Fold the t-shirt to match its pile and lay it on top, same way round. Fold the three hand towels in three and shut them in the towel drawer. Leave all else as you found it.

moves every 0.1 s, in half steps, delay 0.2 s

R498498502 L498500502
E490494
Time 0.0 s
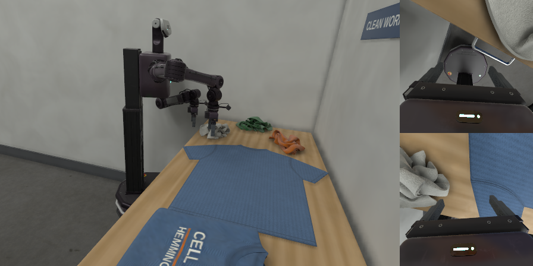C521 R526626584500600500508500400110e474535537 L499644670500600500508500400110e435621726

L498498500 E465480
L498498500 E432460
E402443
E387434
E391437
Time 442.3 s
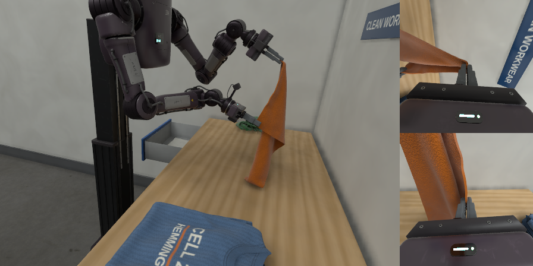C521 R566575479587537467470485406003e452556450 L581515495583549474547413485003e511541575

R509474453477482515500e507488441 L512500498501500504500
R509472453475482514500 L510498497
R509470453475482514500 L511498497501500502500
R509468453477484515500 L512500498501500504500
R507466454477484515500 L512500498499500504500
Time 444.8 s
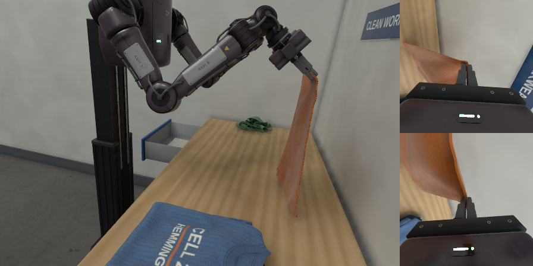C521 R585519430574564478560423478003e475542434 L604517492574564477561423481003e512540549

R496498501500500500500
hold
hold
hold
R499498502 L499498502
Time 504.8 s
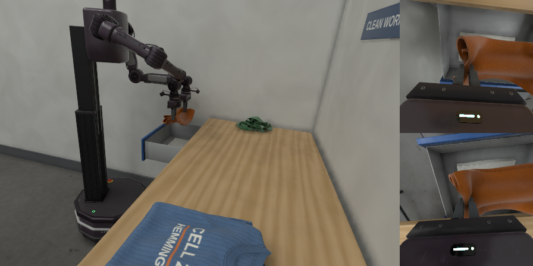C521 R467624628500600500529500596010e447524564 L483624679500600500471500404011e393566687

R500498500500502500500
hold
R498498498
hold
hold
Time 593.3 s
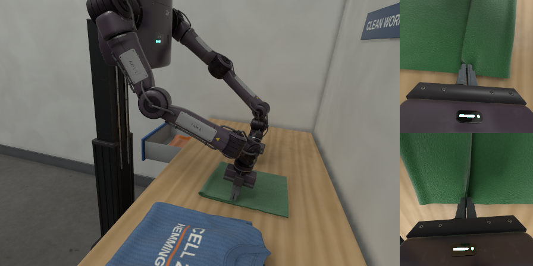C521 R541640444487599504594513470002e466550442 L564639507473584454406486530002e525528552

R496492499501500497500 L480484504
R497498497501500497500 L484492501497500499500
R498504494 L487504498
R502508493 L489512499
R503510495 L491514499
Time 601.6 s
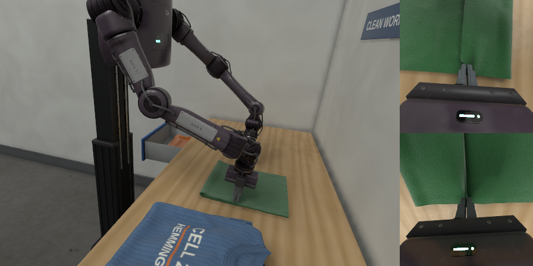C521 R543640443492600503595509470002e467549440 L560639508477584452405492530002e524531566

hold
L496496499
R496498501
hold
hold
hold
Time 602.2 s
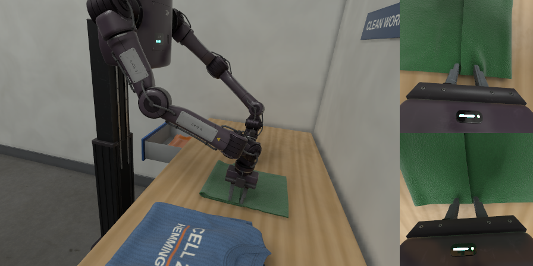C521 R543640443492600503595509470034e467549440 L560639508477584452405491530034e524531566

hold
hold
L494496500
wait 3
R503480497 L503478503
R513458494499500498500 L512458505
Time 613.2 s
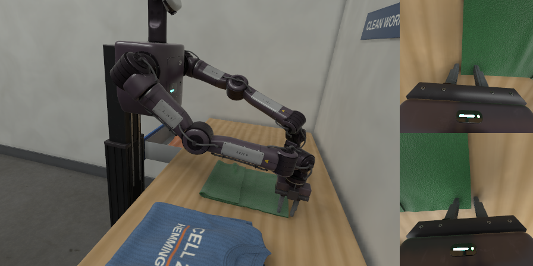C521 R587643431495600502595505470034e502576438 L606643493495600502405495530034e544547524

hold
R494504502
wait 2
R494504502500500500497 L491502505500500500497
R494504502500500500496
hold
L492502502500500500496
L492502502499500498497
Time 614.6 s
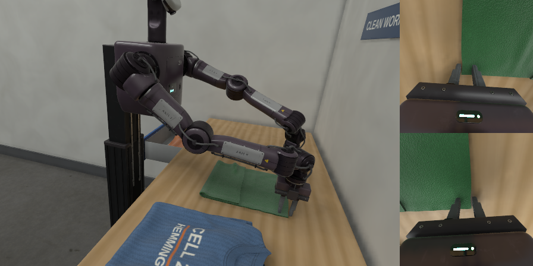C521 R587643431495600502595505469028e502575438 L605643494495600501405495530026e544547524

L495504504499502498497
R496506501499500498497
L495502504500500500497
R496504501500500500497
L494504502499500498497
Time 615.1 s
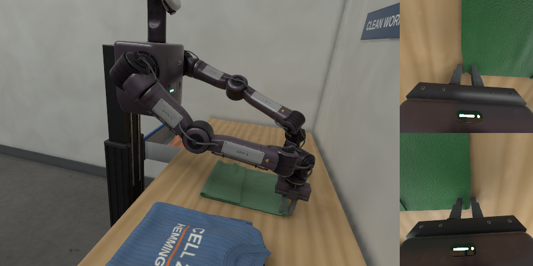C521 R587643431495600502595505469021e503575438 L605643493495600501405495531021e544547524

R498506501500500500497
L495504504500500500497
R496504501500500500497
L495502504501500497497
R496506501500500500497
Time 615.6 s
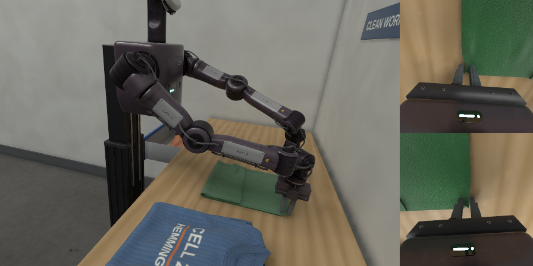C521 R587643431495600502595506469016e503575438 L605643494495600501405494530013e544548523

L495504504500500500497
R496504501499500498497
L495504504500500500497
R497506499500498500497
hold
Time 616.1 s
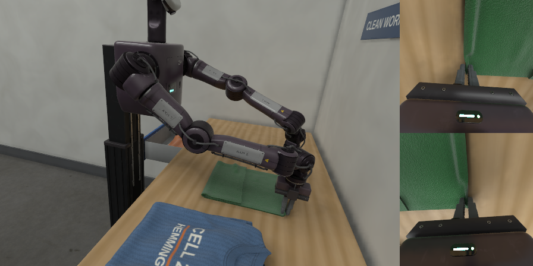C521 R587643432495600502595505469008e502575438 L605643493495600502405494530007e543548523

hold
hold
L497502503499500498508
R496504499500502500508
L495504504
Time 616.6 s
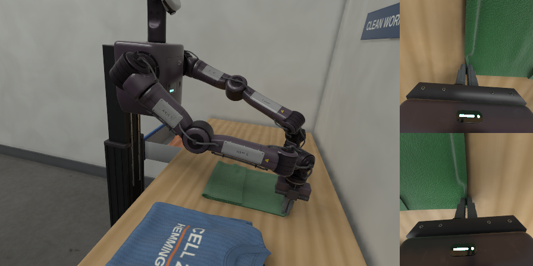C521 R587643431495600502595505470004e503575438 L605643493495600501405494530004e543548523

R496506501
L495504504500500500508
hold
L493502504
R496504499
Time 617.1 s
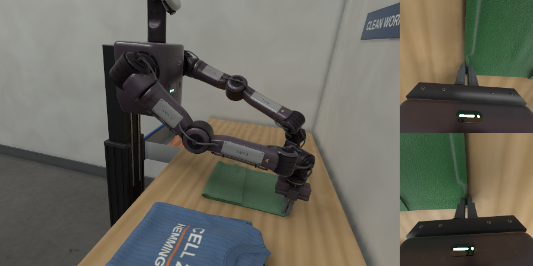C521 R587643431495600502595505469005e503575438 L605643493495600501405495530005e543548523

hold
hold
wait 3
R496504501500500500492 L495504504502500499492
hold
hold
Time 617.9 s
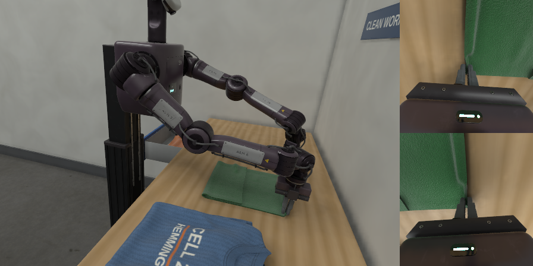C521 R587643431495600502595505469005e503575438 L605643493495600501405495530005e544548523

hold
hold
hold
hold
R492498501499500498500 L489502510499500496500e519492532
R490490501498500494500 L486492509498500494500e537476562
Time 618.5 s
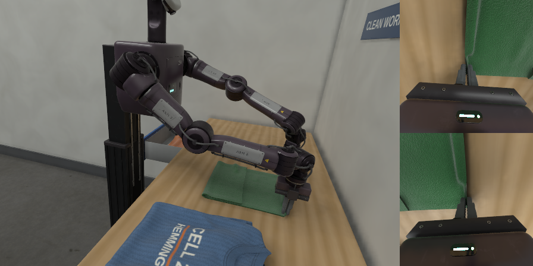C521 R587643431495600502595505469004e503575438 L605643493495600502405494530004e543548523

R489486504496500493500 L486482509498500492500
R485474507495500491500 L484470509496500489500
R479462507496498487500 L478460509495502485500
R475458506494500483500 L475454508494502483500
R473460507494500483500 L475456506493500483500
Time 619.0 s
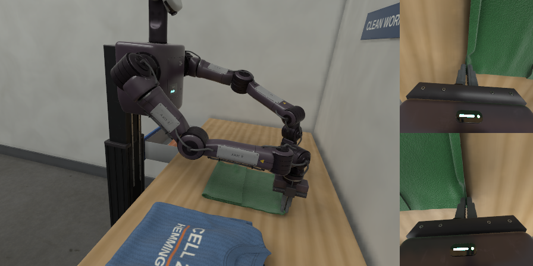C521 R585640432501600500595499470004e497582440 L603640494501600500405501530004e552541541

R473462507494500483500 L473460507493500483500
R473462507494500483500 L471462509494500481500
R471462507494500481500 L470462510494500481500
R467462509494500481500 L466460511494500481500
R463462510494500483500 L463460510494500483500
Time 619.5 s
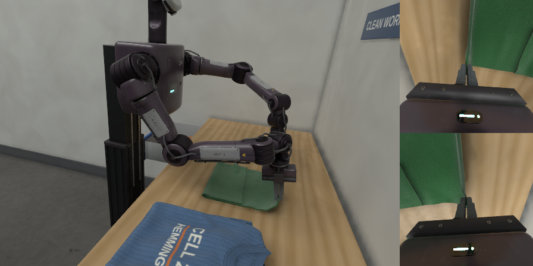C521 R579629434517598495594482470003e485592445 L597629496518598494406519530004e554535563

R461462510494500483500 L461462510494500483500
R461466510494500481500 L462466512494500481500
R461472510494500481500 L460472513494500481500
R459480511492500482500 L460480513494500483500e490492526
R459488511494500483500 L459488511496500482500
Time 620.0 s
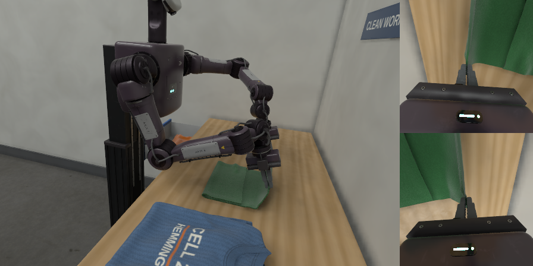C521 R569618437535593489589464472003e471599449 L587618499535593488412537528003e552531577

R457494510494500483500 L458494512496500480500
R455498510494500483500e431494417 L454500515494500483500
R454502513494500483500e433480389 L454502515494500483500
R454504513496500482500e442462367 L452504515494500483500
R456506514494498483500e460438351 L452506513494500483500
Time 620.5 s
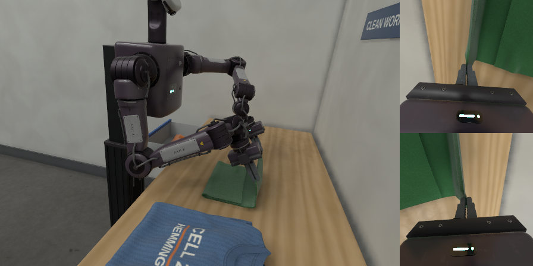C521 R558615440550585483581447475003e453602437 L576615503551585483419553526003e550531585

R461504515494498483500e487410342 L458506512494500483500
R462506512497500484500 L462506512496500487500
R469508508498500488500 L470506510496500489500
R476508504498500492500 L477504507497500490500
R481504506498498492500 L479504507498500492500
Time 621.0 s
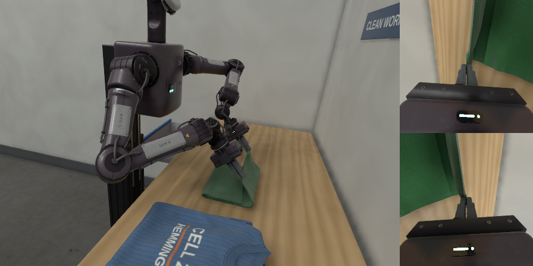C521 R546616445563575480572434478003e445582398 L564617507563575479428566523003e548535587

R480506504498500492500 L479504507498500492500e500502494
R480508504498500494500 L479506507498500494500e503500491
R478512505499500496500 L481508506498500494500e503498489
R477514507499500496500 L481510506498500494500e504496486
R479512507498500494500 L481510506498500494500e505494482
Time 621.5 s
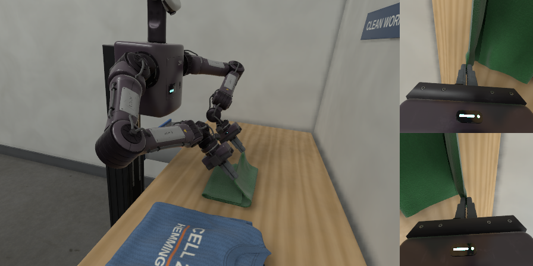C521 R541618447568570479567429479003e457560383 L558619509568570478433571521003e548537587

R475516508498500494500 L478512505498500494500e508492474
R473522507496502495500 L475518506498500494500e515492462
R472524503496502495500 L475520508498500492500e516492451
R469526502496500495500 L473522509498500492500e514502451
R467526502496500493500 L471524509498500492500e509514451
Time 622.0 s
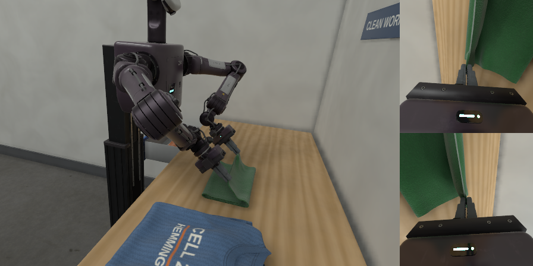C521 R535622449571566478563425479003e481540385 L553623510571566477437575520003e551536581

R468526506495500491500 L468526512497500490500e506526452
R454536502492502496500 L466528513498500492500
R453536505495502497500 L461528510498500494500
R459530511499502496500 L463526508498498494500e493548479
R466524511499500496500e504552518 L468526510498498494500e489550487
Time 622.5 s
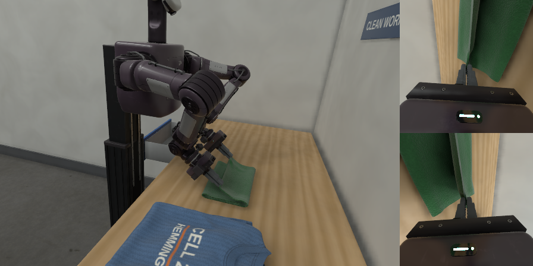C521 R527629450576560476558420483003e502533402 L545630513576560475443580518003e553541568

R473520509499500496500e500542513 L474520511499500496500e491538490
R482514508e501528510 L481514506e494526494
R490506503 L490506503
hold
L498500501
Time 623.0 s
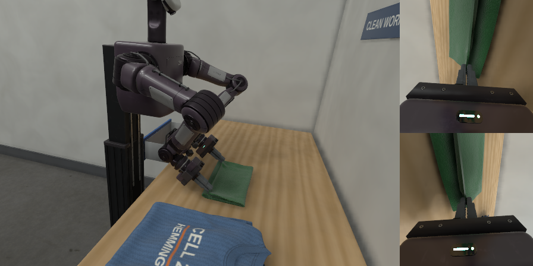C521 R519636452578558476555419483003e504545406 L537636515578557475446582517003e550552565

hold
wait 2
R497500499 L500498500
L504500499
R499500498 L504500499
L502500499
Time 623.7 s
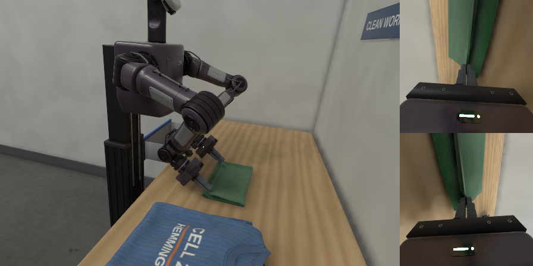C521 R519636452578558476555419483003e504545406 L537637515578557475445582517003e550552565

hold
hold
hold
R497498503497502499500 L494494502
R497496505e491514492 L491492505
R496494506499500498500e492512494 L490492507
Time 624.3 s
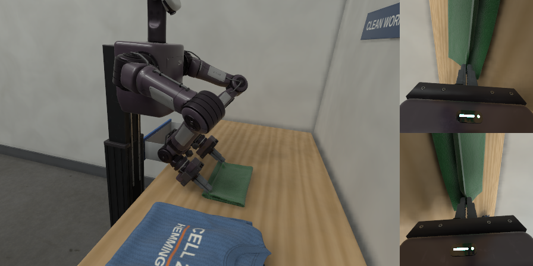C521 R519636452578558476555419483003e504545407 L538637515578557475445582517003e551552564

R496492506e494510496 L489492506
R497496503e497506497
Re500502500 L496498501499498498500
hold
hold
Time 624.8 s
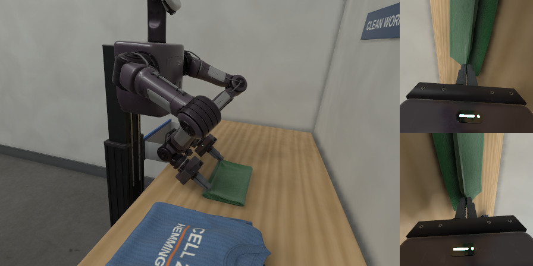C521 R519635453578557475555418483003e502548405 L536635516578557475445582517003e550553566

R498498501499500498514 L498498501500500500515
hold
hold
hold
L498500501
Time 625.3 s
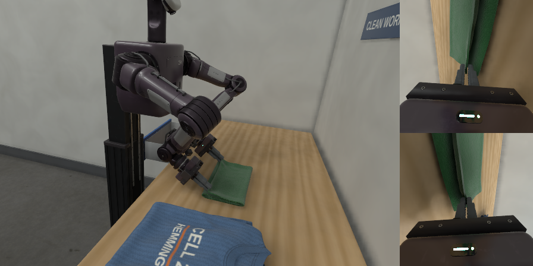C521 R519635453578557475554418483010e502548405 L536635516578557475446582517015e550553567

hold
hold
hold
R490498503503500501500 L492496502501500502500
R483494506e491506492 L485494505
R479490507501500504500e482512483 L479490507501502504500
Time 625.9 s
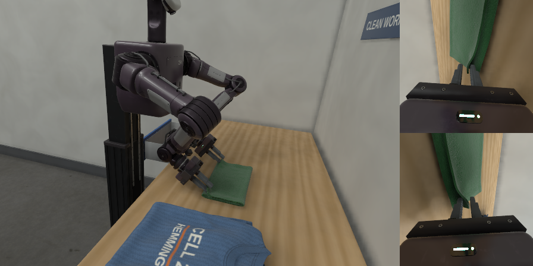C521 R519635453578557475554418483017e502548405 L536635516578557475446582517018e550553567

R475488508502500506500e479512480 L477488507501502504500
R477486507502500508500e476508476 L479486507504500505500
R481486506502500508500e473506475 L481486506505500509500
R485486507502500508500e476504476 L483486506502500508500
R489488506502500506500e479504481 L489488504502500506500
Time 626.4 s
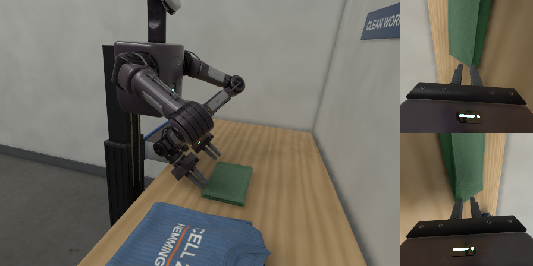C521 R513632455575562476559421481017e497551401 L531632518575561476442579519018e549554572

Re486502490
L498498501
R498498501
hold
R498498501 L498498501
R498492501e500490500 L498492501e501490497
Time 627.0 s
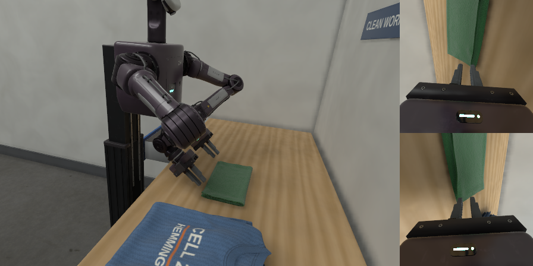C521 R511631456573564477561424480017e492552397 L529631518573564477439576520018e548554577

R498480501e500478500 L497480499e501478497
R498468501e500466500 L497466499e501466497
R498456501e497458497 L498456501e499458504
R498446501e493454492 L498446501e497456511
R498452501e496454495 L498452501e499456504
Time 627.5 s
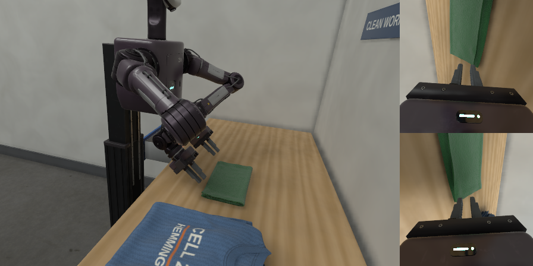C521 R511626456573564477561423480017e492548396 L529626518573564477439577520018e548550577

R498458501e500456500 L498458501e501456497
R500458500e500456500 L498458501e501456497
R498458501e502456499 L498458501e502456499
R498460501e499458498 L498458501e501460502
R498460501e499462498 L498460501e500462500
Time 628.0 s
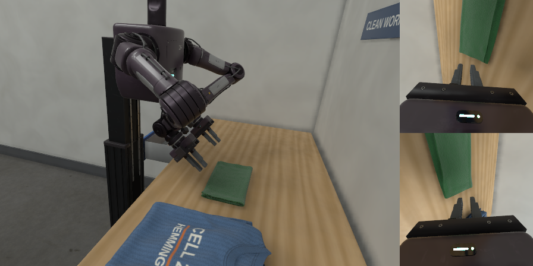C521 R511613456573564477561423480017e491536395 L529613518573564477439576520018e547538578

R498462501e503460501 L498462501e501460496
R498460501e503456503 L498460501e501458496
R498456501e502454499 L498456501e502456499
R498460501e502456499 L498460501e501456497
R498470501e508462506 L498470501e503462489
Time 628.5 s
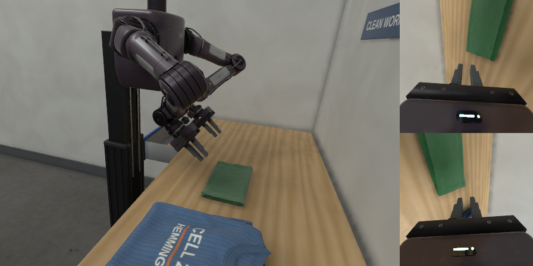C521 R511602456573564477561423480017e491525396 L529602518573564477439577520018e547527578

R496484501e509474508 L498484501e503474489
R498494501e505488503 L498494501e502490493
Re499498498 Le500498500
hold
hold
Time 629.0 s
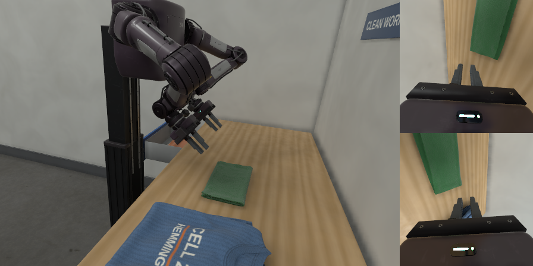C521 R511596456573564477561423480017e492517397 L529596518573564477439577520018e548519576

R504500499497494505530e493494492 L506500498496494506530
R512502498494486513500e491486486 L513502494492486513500
R519504494491480518500e498472488 L520504491491480518500
R521506493490476520500e514456498 L525506492490476520500
R523508495488474523500e528440508 L525508492486476523500
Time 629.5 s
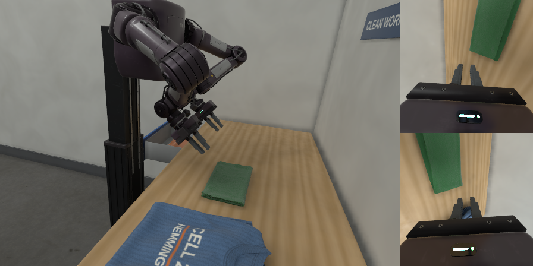C521 R513596455571567479566426485017e491516395 L531596517571567479434574514018e547518579

R522508495488476523500e539430517 L522510491486476523500
R517508494490478520500e538428526 L518510492490478520500
R511508494489482518500e531438526 L513508494491482518500e439540558
R509508495490484516500e512456511 L511506494490484516500e438538543
R511510494492484515500e499472496 L511506490490484514500e427552534
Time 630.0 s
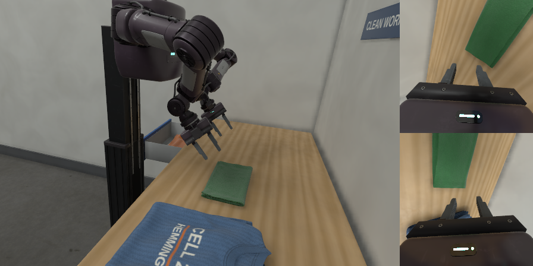C521 R519599453560579487580440509047e499500398 L538599515560579487420559491048e536524597

R509510495494484514500e489488487 L510510493492484513500e416564527
R509508495494484514500e484496484 L511508494492484513500e413566511
R509510495492482515500e484504484 L513508494490484516500e408572494
R509512495491480518500e485512486 L513512494490482516500e402576475
R511514494489480518500e488516489 L513514496491478518500e397578455
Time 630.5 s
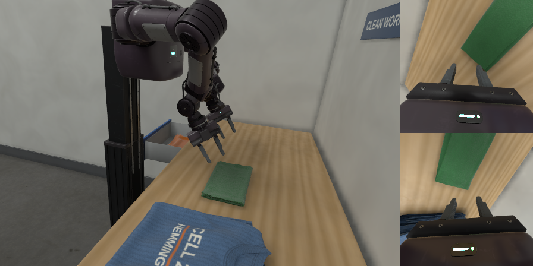C521 R522602452550586489585454527047e498494397 L541602513550586488415545473048e514540606

R511516494490478520500e492516494 L514514498490474520500e394578431
R511518494492474520500e491514492 L514518498490472520500e401568414
R510520497497470516500e481514485 L512522498493470519500e419556406
R510522497500468515500e474516479 L510522497495468518500e443540407
R510526497502468512500e475520481 L510524497495468518500
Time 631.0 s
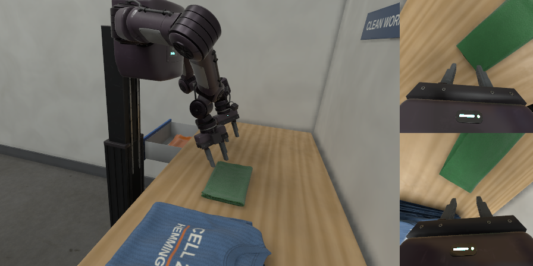C521 R526606451536593490583473549047e495498395 L545606512535593488416526452048e486560592

R510528499504468511500e482518491 L510528497495470518500
R508530499502468514500e492516496 L508532498495470518500
R508534499502468512500e496520501 L508534498495470518500
R508538499502468512500e501522504 L508536498495470518500
R506538498502466512500 L506538500497470518500
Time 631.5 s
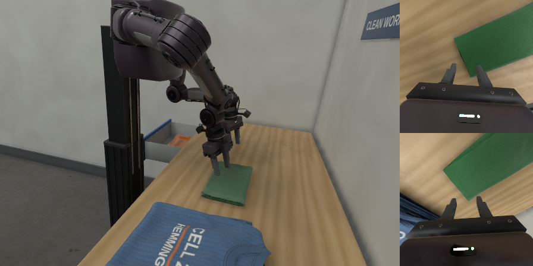C521 R529614450525597501567482572047e490503391 L548614511520598492431508428048e474567570

R504540499502468512500 L506540498497468518500
R502542499502470512500 L504540499495470516500
R502540499502470512500e515526520 L502538499495472516500
R502534499501474510500e507528515 L500534500496476514500
R500526500501482508500 L500526500497482509500
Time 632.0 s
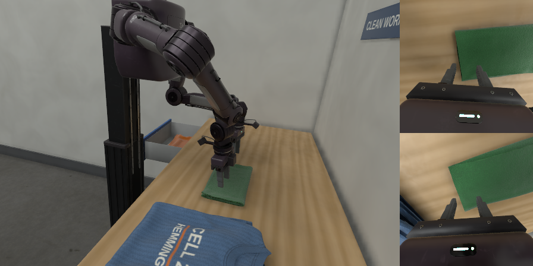C521 R531626449512599508544488589047e493508395 L550626510504600492455495411048e475569558

R498516501501488504500 L498516501498488507500
R498506501501494502500 L499506503
hold
hold
hold
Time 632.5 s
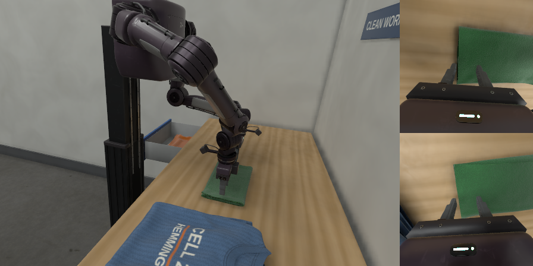C521 R531632449503599511530489595047e495512398 L551632510496599490470489405048e477568554

hold
R499506503 L499506503
R499514503 L499514503
R499520503 L501522502
R500524500 L501526502
R500526500 L499524504
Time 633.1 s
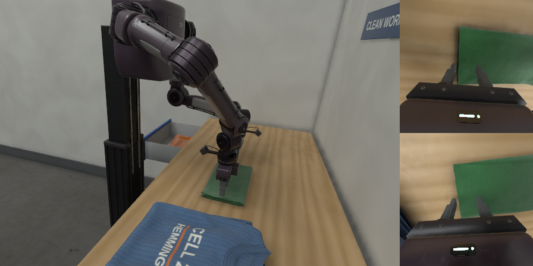C521 R531634449503599511530489595047e496513399 L551634510497599490470489405048e477568556

R501522502 L499522503
R499516503 L499518503
R498512501e497516505 L499512503
R498506501
hold
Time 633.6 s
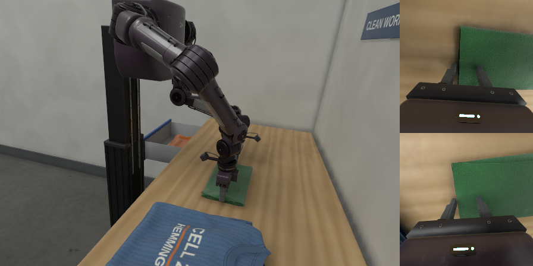C521 R532640449503599510530489595047e496517401 L551641510497599490470489405048e480568560

hold
R498500501498502501500
hold
hold
hold
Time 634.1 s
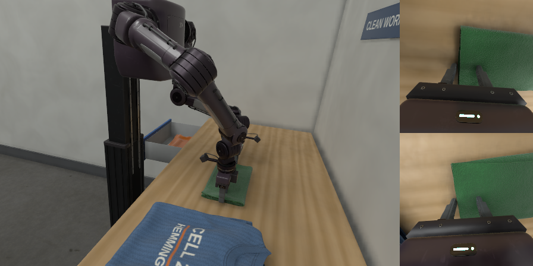C521 R532641449503599510531490595047e496519401 L551641510497599490470489405048e480568560

R498500501 L498502501
R498502501 L500504500
R498504501
L499502503
R498502501 L498504501
hold
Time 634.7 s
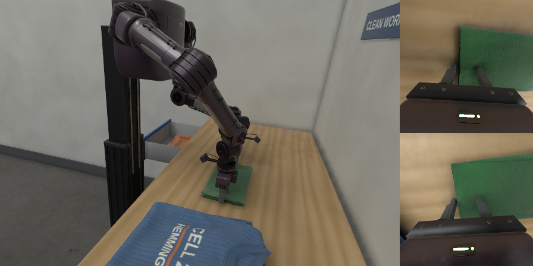C521 R532642449503599510531490595047e496519401 L551642510496599490470489405048e481568560

R498504501
L498504501
hold
hold
R500502500500500500497 L499502503502498499497
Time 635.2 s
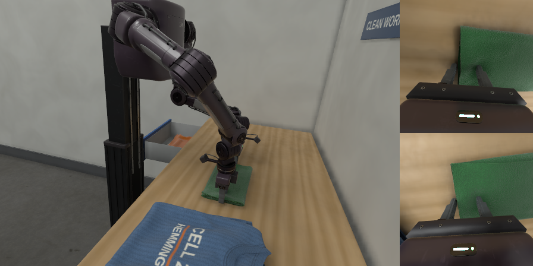C521 R532642449503599510531489595047e496519402 L551642510497599489470489405048e481568560

R500504500500500500508
hold
hold
L499504503502500499497
R498504501498500501497
L499504504502500499497
